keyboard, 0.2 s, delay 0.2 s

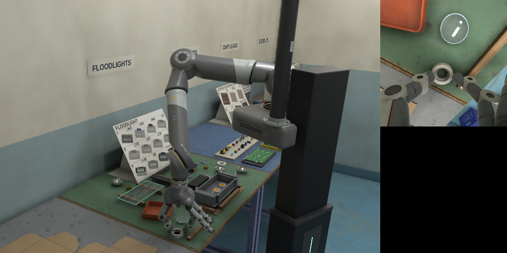R -13 795 1232, 0 100 0, 100 0 0, 34, tips 0 -30 176, 30 122 159, 0 27 178, -30 123 159. Base. Camera 830, 1 31 95, 100 -4 0

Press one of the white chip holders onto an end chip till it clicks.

> x25 thumb 0 3 0 middle 0 -4 0
